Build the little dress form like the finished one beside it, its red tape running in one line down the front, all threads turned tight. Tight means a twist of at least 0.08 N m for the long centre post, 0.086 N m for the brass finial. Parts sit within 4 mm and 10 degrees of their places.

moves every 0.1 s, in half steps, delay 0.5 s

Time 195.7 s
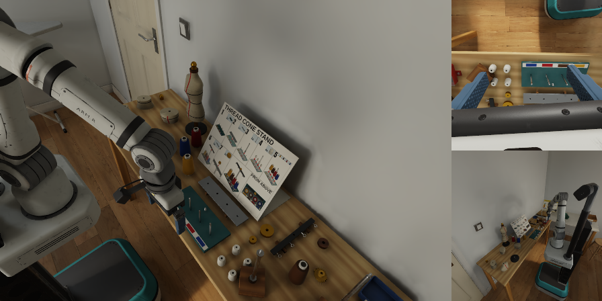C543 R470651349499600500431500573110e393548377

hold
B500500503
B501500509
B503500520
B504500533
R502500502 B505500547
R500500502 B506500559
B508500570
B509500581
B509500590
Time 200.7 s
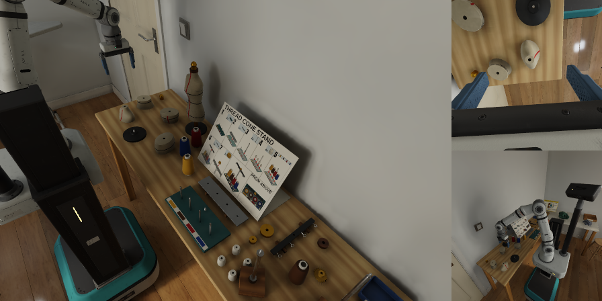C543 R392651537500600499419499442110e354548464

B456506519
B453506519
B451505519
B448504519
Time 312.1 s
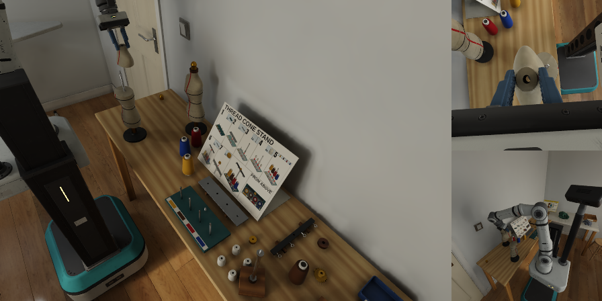C543 R402619523530586460419500441032e329545475

R499528496
R498530498
R500524500
R502518502
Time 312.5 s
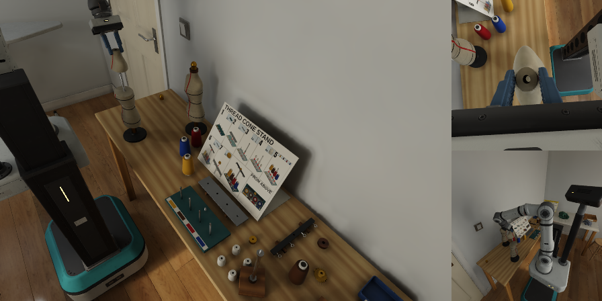C543 R399621515529587459419500442032e325544469

R500514502
hold
hold
hold
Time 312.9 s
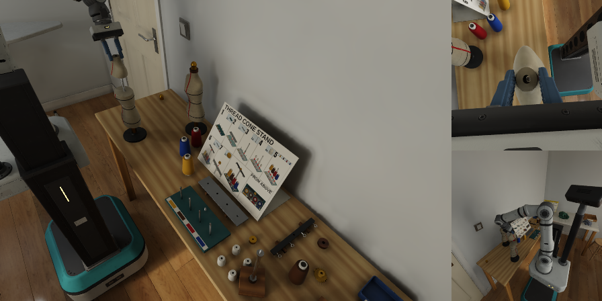C543 R398626514529587459418500442032e325544470

hold
hold
R500512500
R500530500
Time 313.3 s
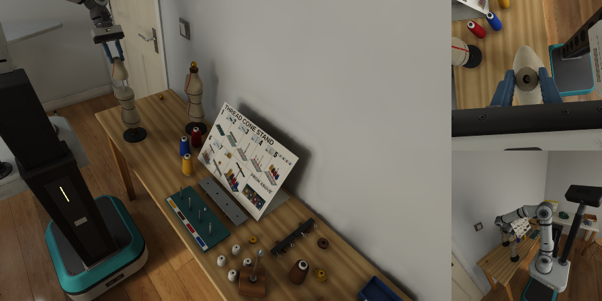C543 R398628514529587459419500442033e326545471

R500554500
R500570500
R500568500
R500554500
R500536500
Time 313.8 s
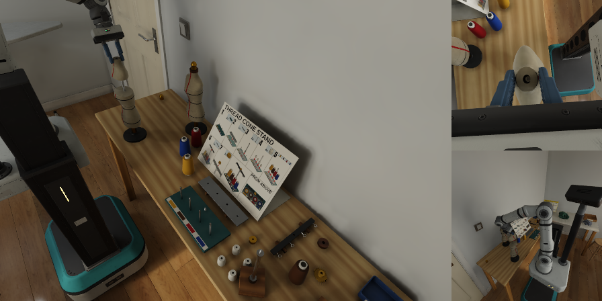C543 R398630514529587459419500442032e327545472

R500522500
R500512500
hold
hold
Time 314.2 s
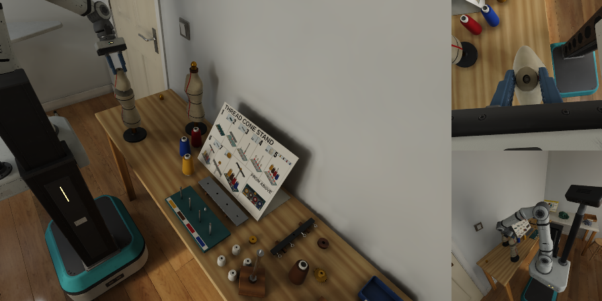C543 R398644514529587459419500442033e331546477

R500502500500500500518
hold
hold
hold
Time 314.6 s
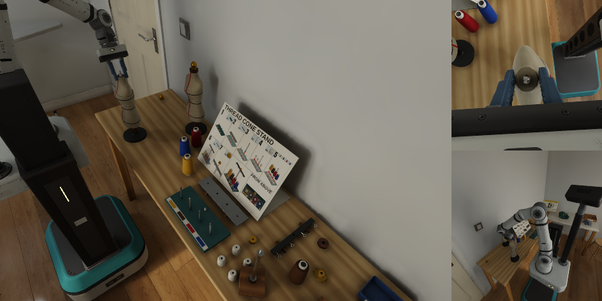C543 R398648514529587459419500442033e332546478

hold
hold
R500498500
R495486505
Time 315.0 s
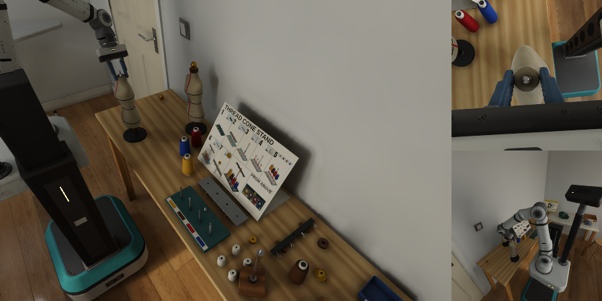C543 R398648514529587459419500442045e332546478

R490470513
R482448524
R479434533500498500505
R485436532500496500500
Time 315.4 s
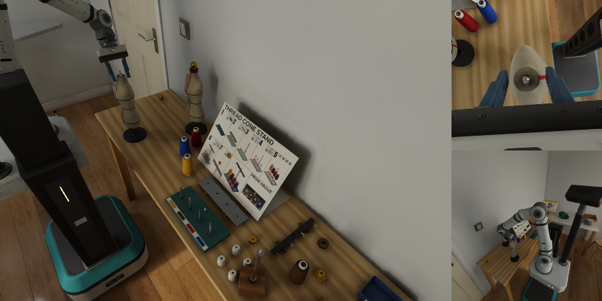C543 R398648514529587459419500442052e332546478

R497450524500492500500
R520466515502484500500
R544482506502480500500
R568504492502484502500
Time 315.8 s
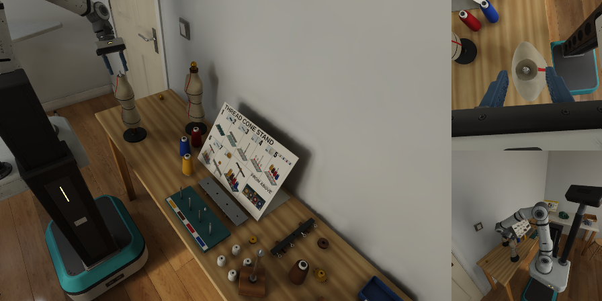C543 R395638519529587460419500442052e328545475

R585528482502492502500
R591546473504502503500
R588556464504510503500
R583564460502516500500
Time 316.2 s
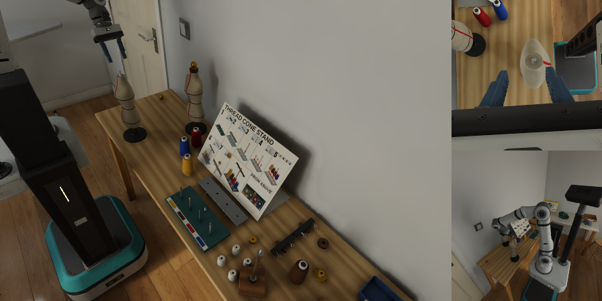C543 R399630523533587463425500434057e328545474

R579568459500518500500
R575572458500518500500
R573574458500516498500
R573574458500510498500
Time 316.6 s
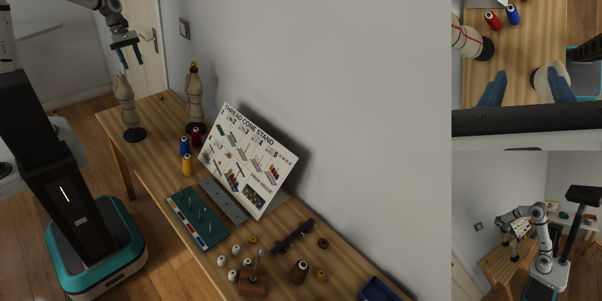C543 R417638517530589465425499433057e337547480

R573574460498504498500
R575574460497494495500
R572570464497486495500
R561556473497480495500
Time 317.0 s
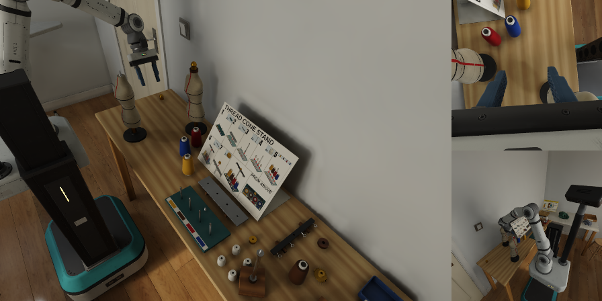C543 R434654508525589462417499444057e353553485

R547542483496476497500
R530524490498480498500
R515510496500486498500
R504504499
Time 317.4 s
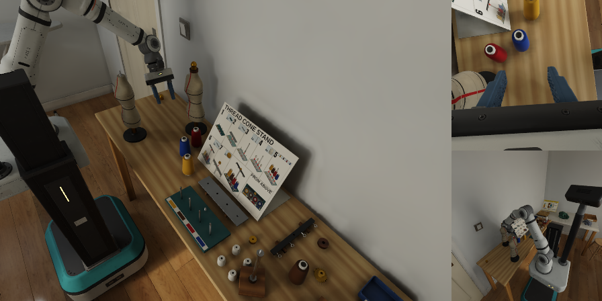C543 R450669500528588461419500441057e367561488

hold
hold
hold
hold
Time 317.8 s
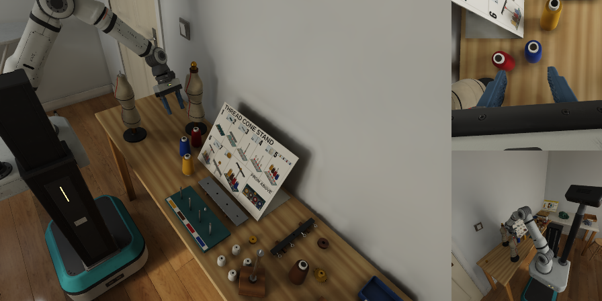C543 R457675497534587464428500430057e372564488

B498500500
B494500500
B489500500
B484500500
B479500500
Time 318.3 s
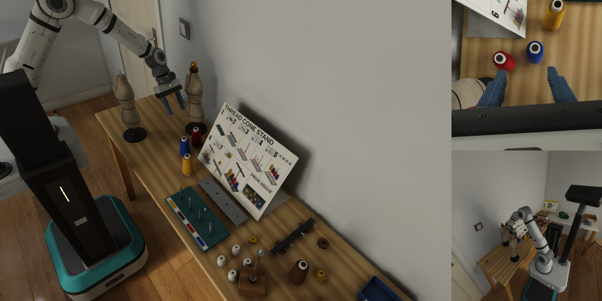C543 R457676497535587465429500430057e372564488

B475500500
B471500500
B467500500
B463500500
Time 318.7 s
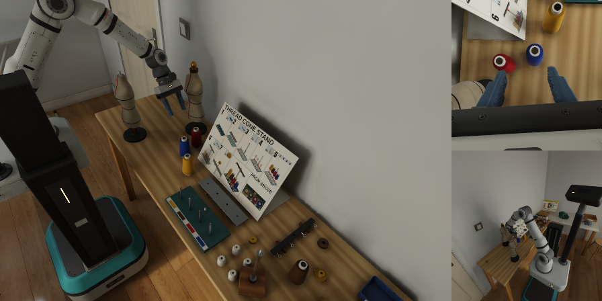C543 R459676494535587465429500430057e375564484

B460500500
B457500499
B454500499
B452500499
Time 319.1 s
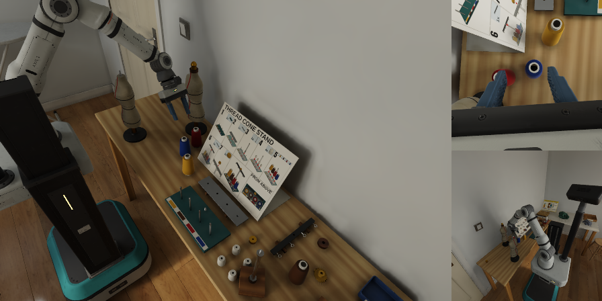C543 R466676485535587465429500430057e383564474

B450500499
B449500499
B448500499
B447500499
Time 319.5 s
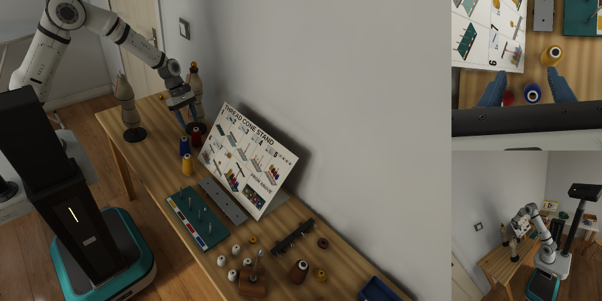C543 R477676471535587465429500430057e394564460

B447500499
B447500499
B448500499
B450500499
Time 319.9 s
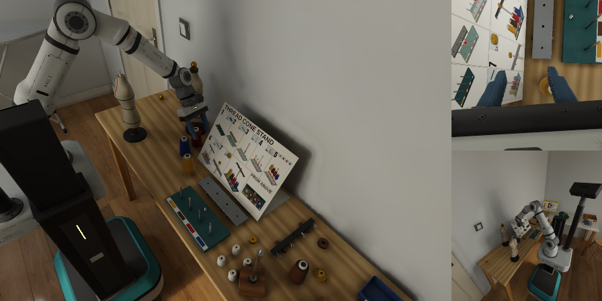C543 R490676454535587465429500430057e407564442

B451500499
B453501498
B456501498
B459501499
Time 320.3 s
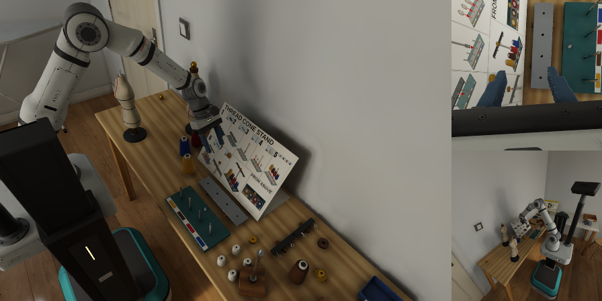C543 R504676436535587465429500430057e421564424

B462501500
B465501500
B469501500
B473501501
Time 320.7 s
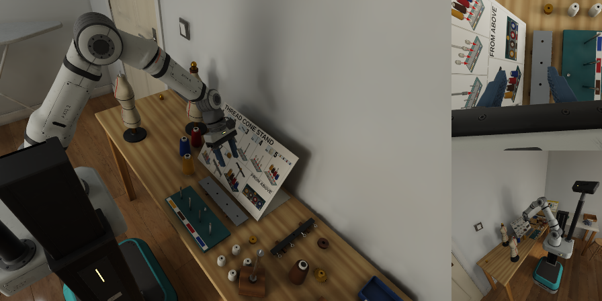C543 R517676419535587465429500430057e434564408

B478501502
B482501502
B487501502
B492501502
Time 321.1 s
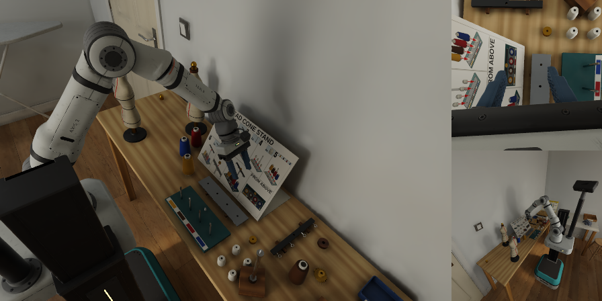C543 R527676406534587465428500430057e443564396

hold
hold
hold
R508502499502494500500 B500500500
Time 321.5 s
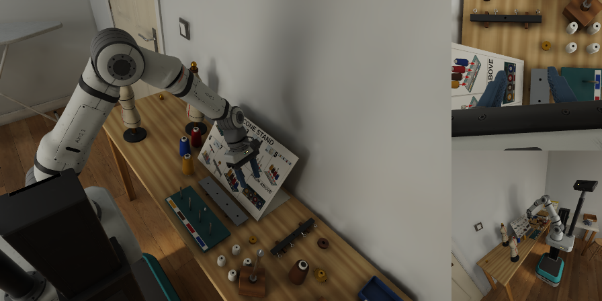C543 R533676398534587464428500430057e448564389

R519508495502488502500
R542520486502484502500
R566530479502482502500
R585536472502484502500
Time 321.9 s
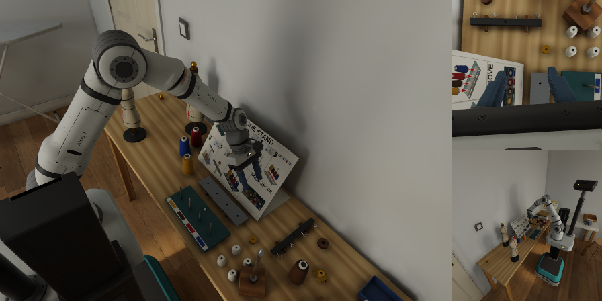C543 R533676397534587464428500430057e449564389

R592540467500490500500
R594544467498494498500
R591546469499498496500
R591548469499500496500
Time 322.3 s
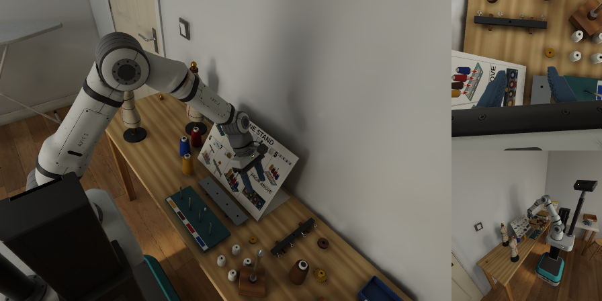C543 R540679395536588469435500424057e455567387

R591548469
R589552471498500498500
R585556470
R581562471
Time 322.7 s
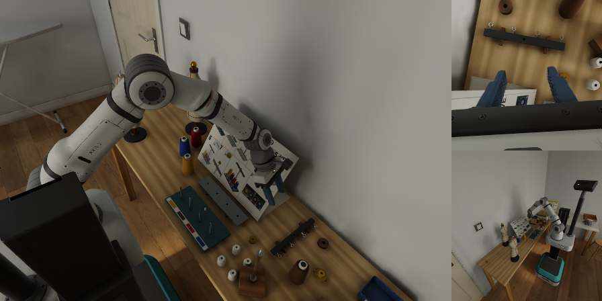C543 R560688389538588471440499420057e469580385

R575564471
R560562474
R545554480500498498500
R526538488
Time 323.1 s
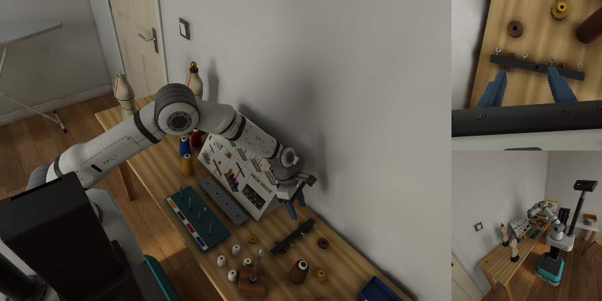C543 R579699382539587470440499420057e482598383

R515524494
R507510497
hold
hold
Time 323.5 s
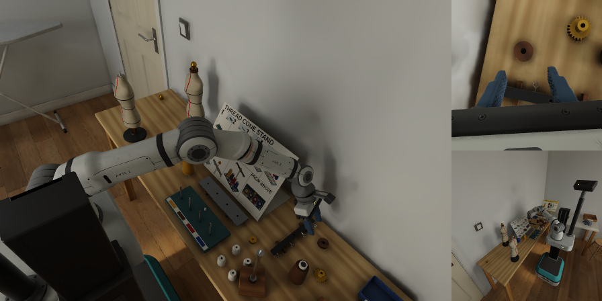C543 R593712376539587470440499420057e490618380

hold
R511508494
R520520487
R523534483
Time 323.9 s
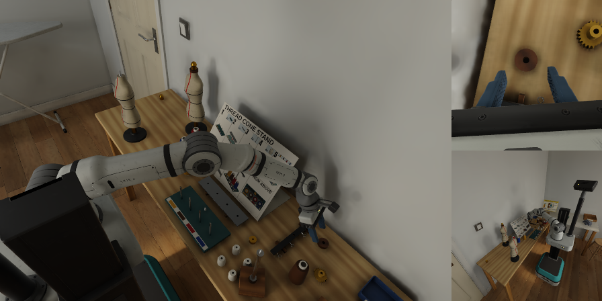C543 R596717374540587471441500419057e491622379

R522538485
R518532488
R511522494
R505510497
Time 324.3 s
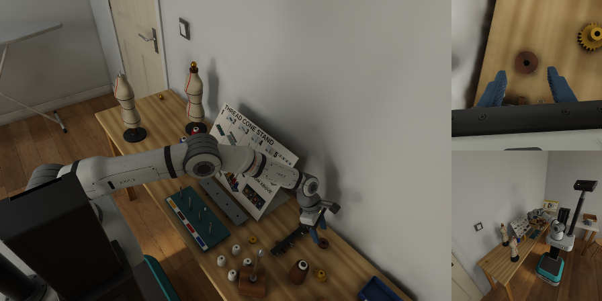C543 R598719373540587471441500419057e492626378

hold
hold
hold
hold
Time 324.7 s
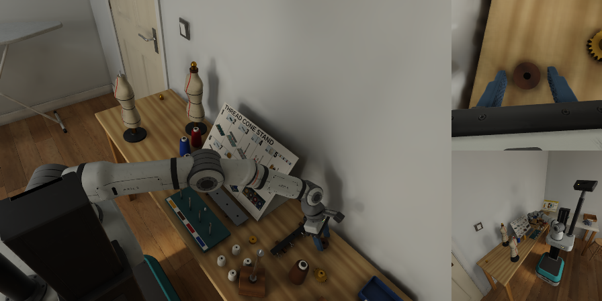C543 R602726370540587471441500419057e494637377

R500500500500500500471
hold
hold
hold
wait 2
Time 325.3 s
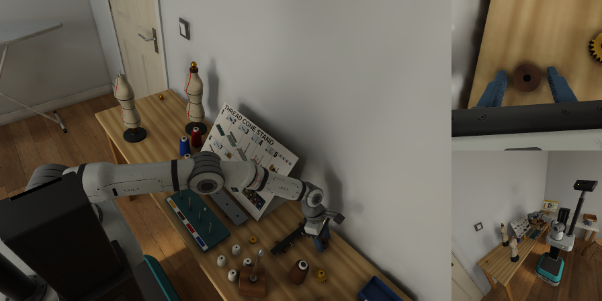C543 R602726370540587471441500419057e494638377

hold
hold
R500500500500500500490
R500496500
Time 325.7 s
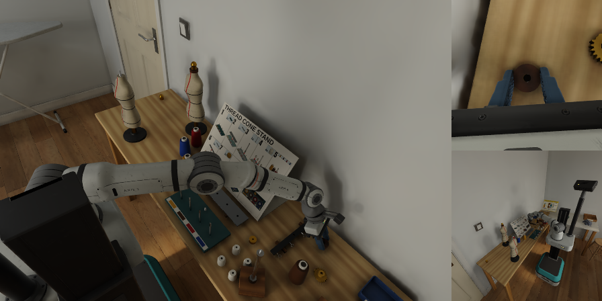C543 R602726370540587471441500419035e494638377

R500484500
R500466502
R495440503
R489420506
R476406515500498500500
R460406524
R444410534500496500500
R434420539500494500500
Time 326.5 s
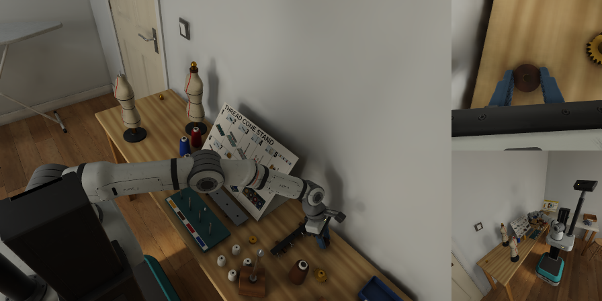C543 R602722370540587471441500419035e493632377

R427428542500492502500
R422434547500492502500
R420438549500490502500
R418442549500488502500
